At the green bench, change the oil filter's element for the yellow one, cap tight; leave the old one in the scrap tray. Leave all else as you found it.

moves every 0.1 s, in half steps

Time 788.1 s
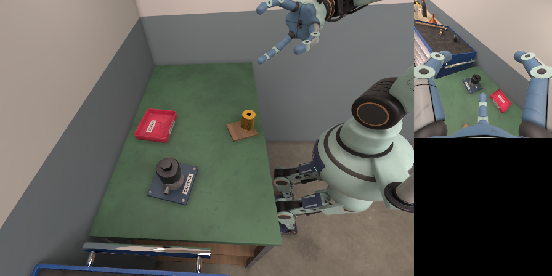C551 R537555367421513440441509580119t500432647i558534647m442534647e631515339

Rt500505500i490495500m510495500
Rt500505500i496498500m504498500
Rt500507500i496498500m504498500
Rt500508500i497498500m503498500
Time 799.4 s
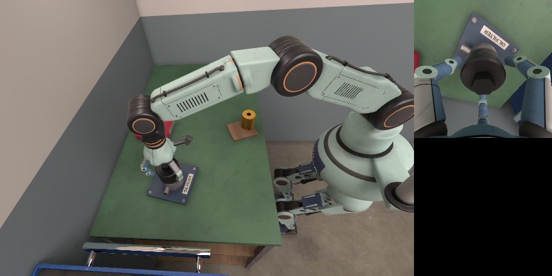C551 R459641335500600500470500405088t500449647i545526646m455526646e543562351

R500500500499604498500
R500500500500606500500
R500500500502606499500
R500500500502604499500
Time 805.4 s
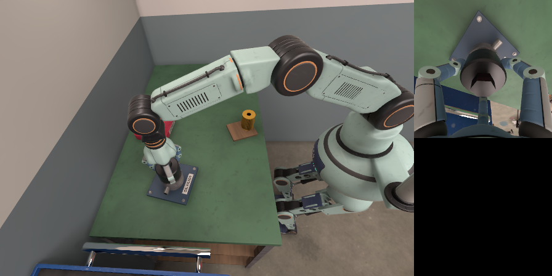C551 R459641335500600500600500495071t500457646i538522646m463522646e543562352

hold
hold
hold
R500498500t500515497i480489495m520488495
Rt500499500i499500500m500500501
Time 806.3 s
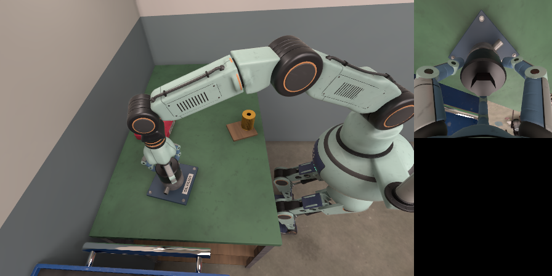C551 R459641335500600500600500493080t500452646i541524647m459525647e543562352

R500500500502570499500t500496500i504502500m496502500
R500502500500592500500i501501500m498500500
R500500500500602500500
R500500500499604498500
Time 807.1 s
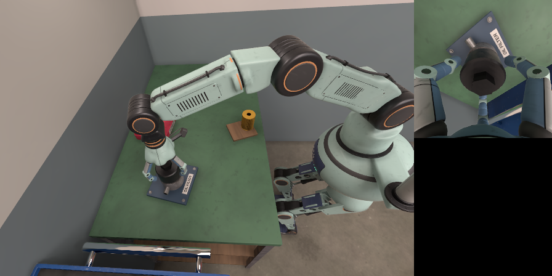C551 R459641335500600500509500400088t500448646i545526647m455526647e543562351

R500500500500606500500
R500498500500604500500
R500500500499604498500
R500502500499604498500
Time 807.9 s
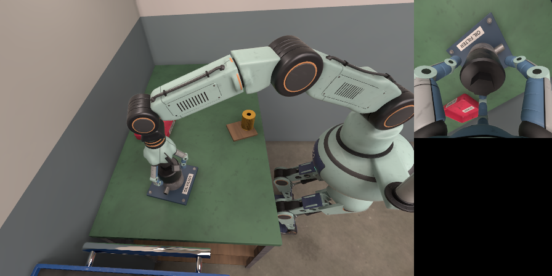C551 R459641335500600500400500491088t500448646i545526647m455526647e543562352

R500500500501604497500
R500500500500604500500
R500500500500604500500
R502498499500604500500
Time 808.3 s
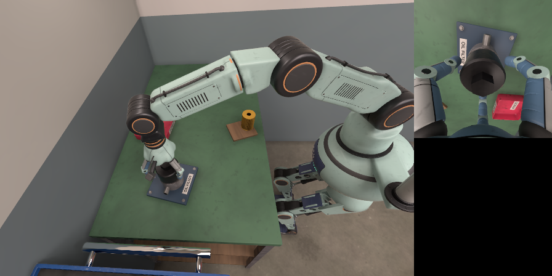C551 R459641335500600500424500565088t500448646i545526647m455526647e543562351

R500500500500604500500
R500500500500604500500
R500500500500604500500
R500500500500604500500
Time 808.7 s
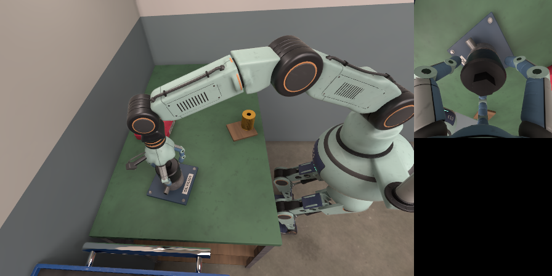C551 R459641335500600500492500600088t500448646i545526647m455526647e543562352

R500500500500602500500
R500500500501604497500
R500500500501604497500
R500500500500602500500
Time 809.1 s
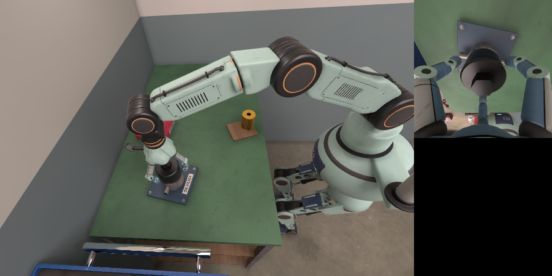C551 R459641335501600500564500577088t500448646i545526647m455526647e543563351

R500498500500586500500
R500500500500562500500
R500502500500532500500
R500500500500512500500
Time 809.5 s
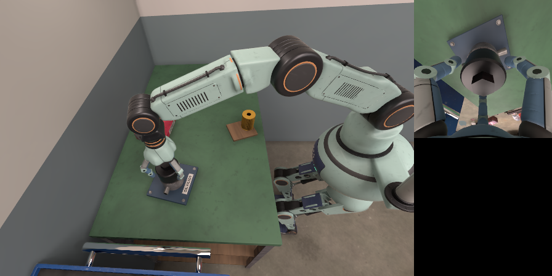C551 R459641335500600499592500539088t500448646i545526647m455526647e543562352

hold
hold
R500502500t500506500i495497500m505497500
Rt500503500i496497500m504498500
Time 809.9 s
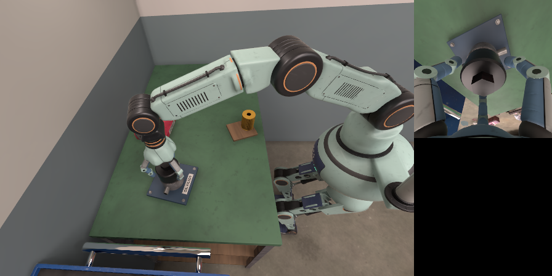C551 R459641335500600499593500538083t500451646i543525647m457525647e543562352

R500502500500496500500t500515498i482489497m518490497
R500500500500488500500t500505500i496497500m504498500
R500500500500470500500t500500501i501500500m500501500
R500500500500450500500t500513498i483490496m517491496
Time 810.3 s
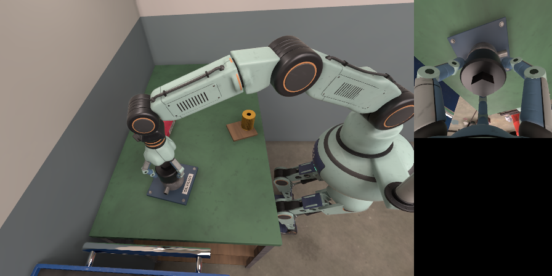C551 R459641335500600500585500552076t500454647i540523647m460523647e543562352

R500500500500426500500t500527493i467481488m534481488
R500500500501408502500t500536487i457475478m543475478
R500498500501398502500i458475479m542476479
R500498500500396500500t500534488
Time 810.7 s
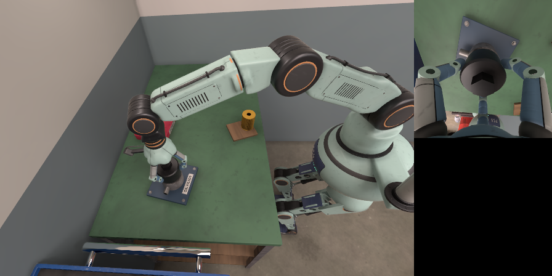C551 R459641335500600500532500595071t500457646i537522646m462522646e543562351

R500498500498396501500t500533488i460476480m541477480
R500498500498398501500t500532489i460476481
R500498500500396500500m540477481
R500498500500396500500
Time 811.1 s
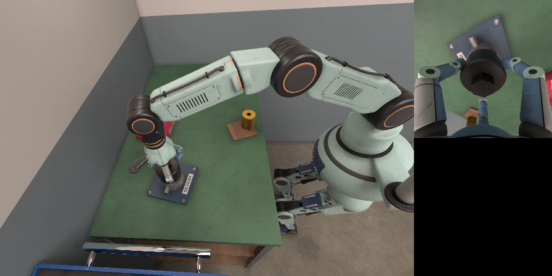C551 R459641335500600501457500590071t500457646i537522646m462522646e543562351

R500498500498396501500i461477481
R500498500498396501500
R500498500498394501500
R500498500498396501500
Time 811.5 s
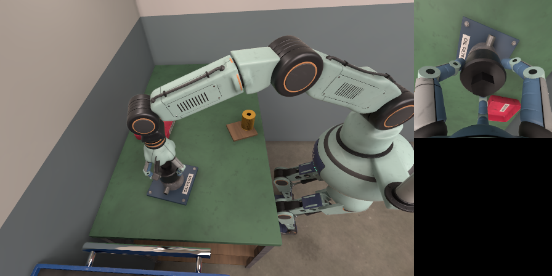C551 R459641335500600500406500533071t500457646i537522646m462522646e543562351

R500498500498398501500
R500498500498398501500
R499498498500396500500
R499498498500396500500
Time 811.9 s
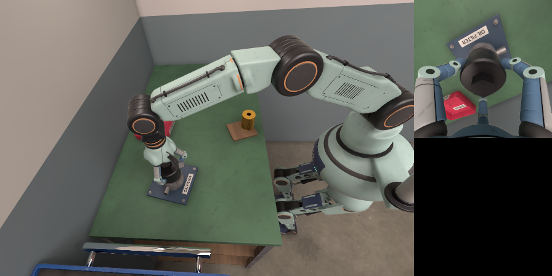C551 R459641335500600501409500458071t500457646i537522646m462522646e543562351

R500498500497398499500
R500498500497396499500
R500498500500396500500
R499498498500396500500
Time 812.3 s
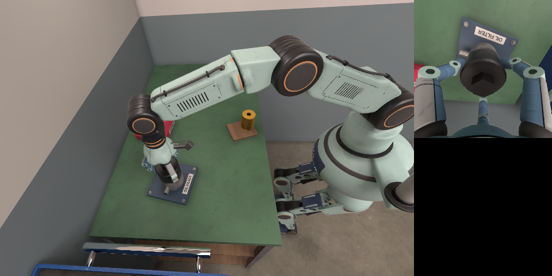C551 R459640335500600500466500406071t500457646i537522646m463522646e543562351

R499498498497398499500
R502498499497398499500
R502500499500396500500
R502500499500396500500
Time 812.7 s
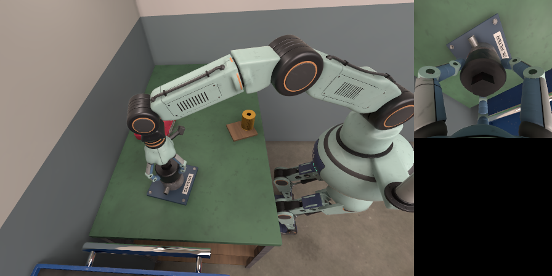C551 R459640335500600500541500409071t500457646i537522646m463522646e543562352

R500498500500396500500
R500500500500396500500
R502500499500398500500
R502498499500400500500
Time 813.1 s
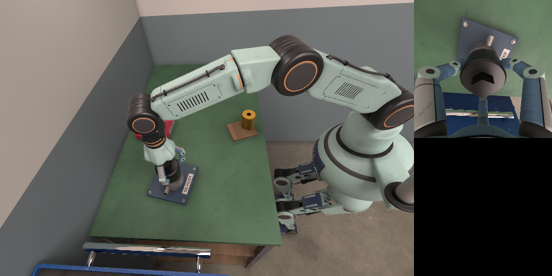C551 R459640335500600500593500463071t500457646i537522646m463522646e543562352

R500498500500416500500
R500498500500438500500
R500500500500466500500
R500500500500488500500
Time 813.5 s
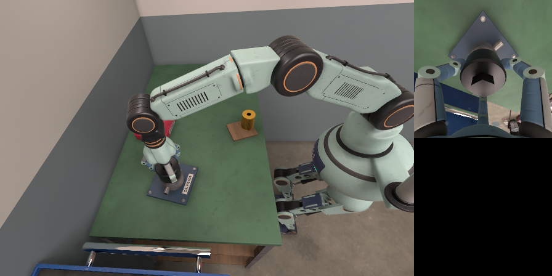C551 R459640335500600500600500501071t500457646i537522646m463522646e543562352

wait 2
R500498500t500524493i469482488m531482488
Rt500508499i489494498m511493498
R500496500500502500500t500499500i501500500m499500500
R500498500500508500500t500497500i502501500m497501500
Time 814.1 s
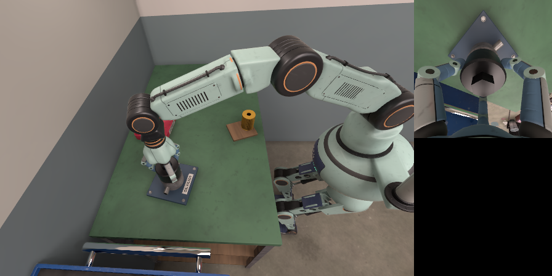C551 R459640335500600500600500501073t500455646i539523646m462523646e543562352

R500498500500524500500t500495500i504502500m496502500
R500498500500542500500t500493500i506504500m494503500
R500500500500568500500t500495500m494503500
R502500499502592499500i503502500m497502500
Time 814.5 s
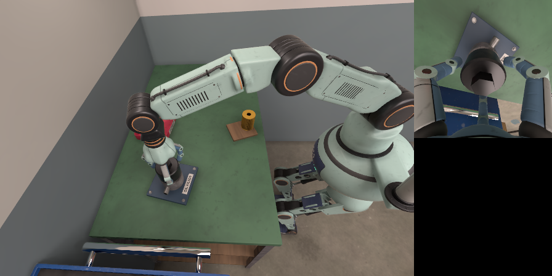C551 R459640335500600500595500469086t500449646i544526646m456526646e543562352

R500500500501602497500m499500500
R500500500499606498500
R500502500500604500500
R500500500500606500500
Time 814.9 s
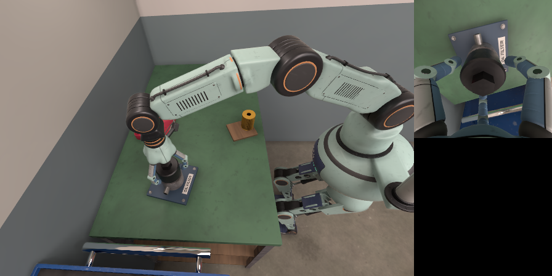C551 R459640335500600500547500412088t500448646i545526646m455526646e543562352

R500500500500606500500
R500500500502606499500
R500500500501606497500
R500500500499604498500
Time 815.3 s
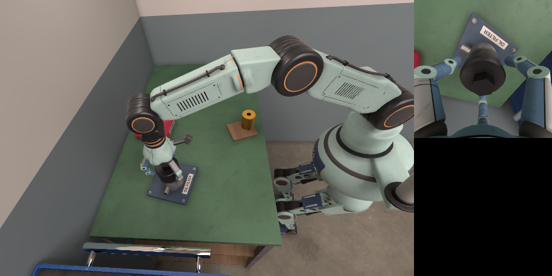C551 R459640335500600500470500405088t500448646i545526646m455526646e543562351

R500500500500604500500
R500500500500606500500
R500500500500604500500
R500500500500604500500
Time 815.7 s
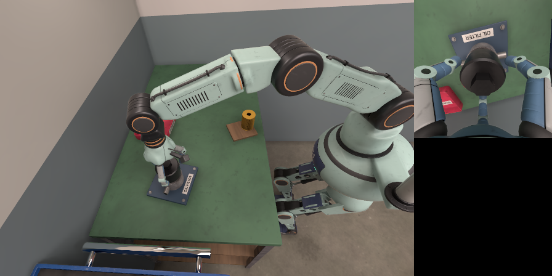C551 R459640335500600500411500454088t500448646i545526646m455526646e543562352

R500500500499604498500
R500500500499604498500
R500500500502604499500
R500500500502604499500
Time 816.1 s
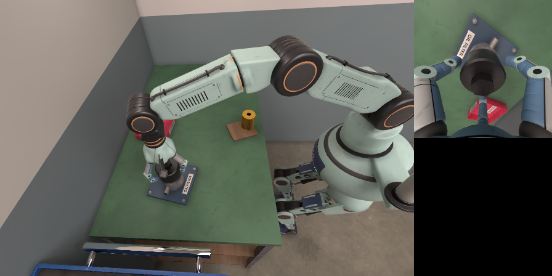C551 R459640335500600500405500530088t500448646i545526646m455526646e543562351

R500500500500604500500
R500500500500604500500
R500498500500606500500
R500500500500606500500
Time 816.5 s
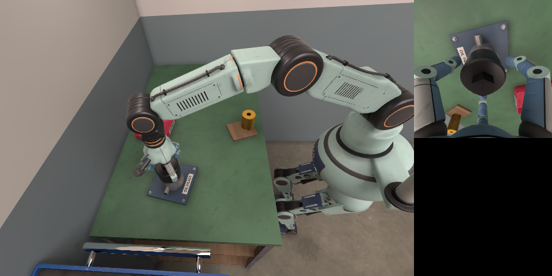C551 R459640335500600500454500589088t500448646i545526646m455526646e543562351

R500500500500604500500
R500500500499606498500
R500500500499606498500
R500500500502604499500
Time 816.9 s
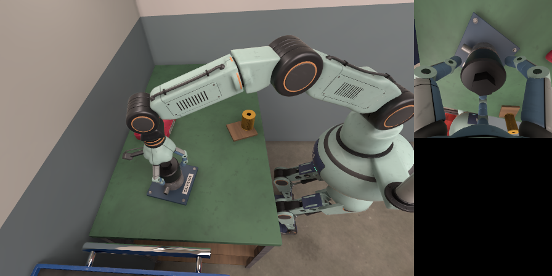C551 R459640335500600499530501595088t500448646i545526646m455526646e543562352

R500500500502606499500
R500500500500600500500
R500500500500584500500
R500500500500562500500
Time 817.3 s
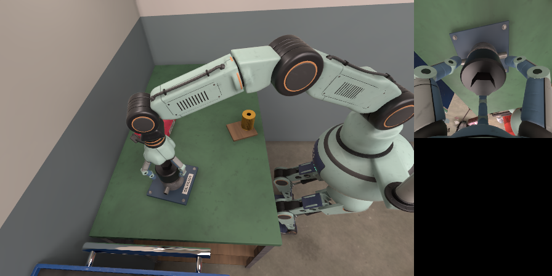C551 R459640335500600500586500551088t500448646i545526646m455526646e543562352

R500500500500534500500
R500500500
R500500500500502500500
hold
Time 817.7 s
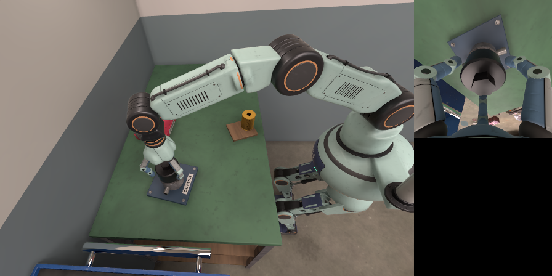C551 R459640335500600500593500537088t500448646i545526646m455526646e543562352

hold
R500502500t500506500i495497500m505497500
Rt500504500i496497500m504498500
R500502500502496499500t500515498i482489497m518490497
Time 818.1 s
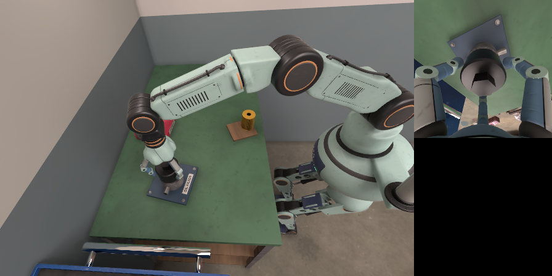C551 R459640335500600500593500538079t500453646i541524646m458524646e543562352

R500500500500488500500t500505500i496497500m504498500
R500500500500472500500t500501500
R500500500500450500500t500514498i482490496m518490496
R500500500500426500500t500528493i466480487m534480487
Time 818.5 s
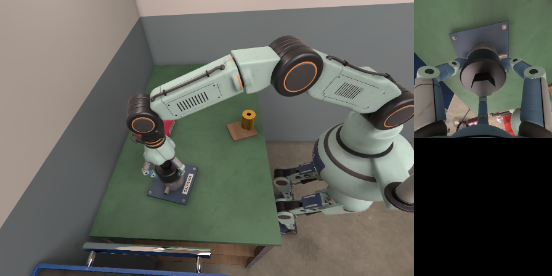C551 R459640335500600500578500562073t500456646i538522646m462522646e543562351

R500500500500408500500t500535488i458475479m542476479
R500500500500398500500
R502500499498396501500i460476480
R502500499498398501500m540476480
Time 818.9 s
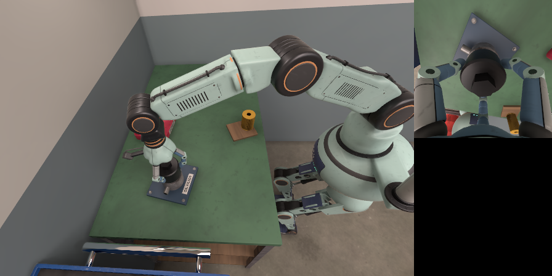C551 R459640335500600500514500599071t500457646i537522646m463522646e543562352

R500500500500396500500t500532489i460477481m540476481
R500500500500398500500
R500498500500396500500
R500498500498396501500
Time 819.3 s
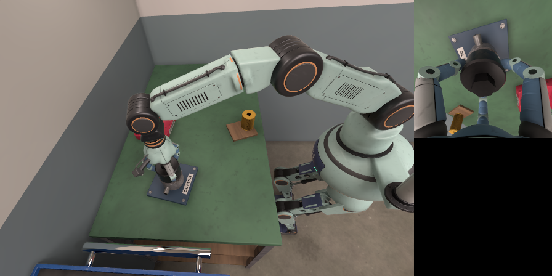C551 R459640335500600500440500580071t500457646i537522646m462522646e543562351

R500500500498396501500
R500500500500396500500
R500498500500398500500i461477481m539476481
R500498500500398500500
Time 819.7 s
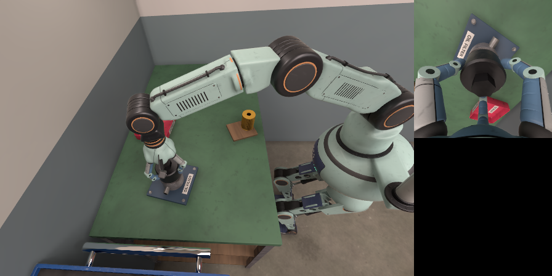C551 R459640335500600500401500515071t500457646i537522646m462522646e543562351

R500498500498398501500
R500500500498396501500
R500500500500396500500
R500498500501396502500
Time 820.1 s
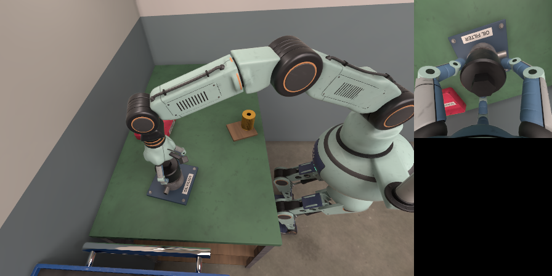C551 R459640335500600500419500442071t500457646i537522646m462522646e543562352

R500498500500394500500
R500498500500396500500
R499500498498398501500
R500500500498396501500
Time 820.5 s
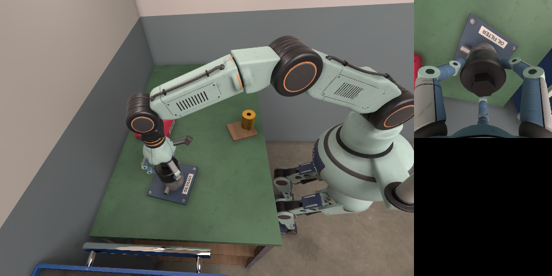C551 R459640335500600500484500401071t500457646i537522646m462522646e543562352

R500498500500396500500
R499498498501396502500
R499500498499398503500
R502498499498396501500
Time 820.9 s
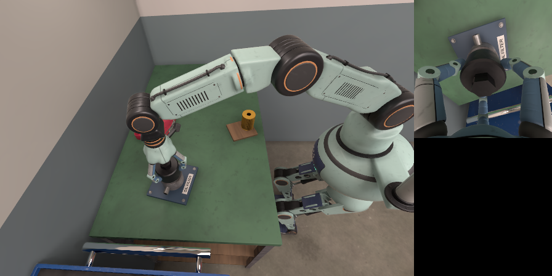C551 R459640335500600500558500418071t500457646i537522646m462522646e543562352

R500498500500396500500
R500498500500396500500
R500498500500400500500
R500498500498416501500
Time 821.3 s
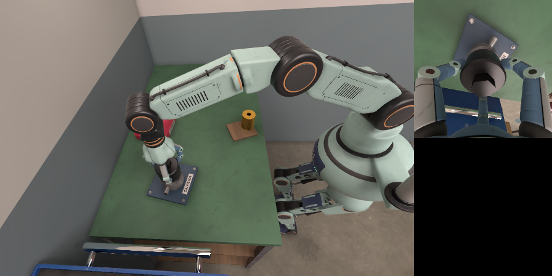C551 R459639335500600500598500479071t500457646i537522646m462522646e543562351

R500498500498440501500
R500494500501466502500
R500492500
R500494500500498500500
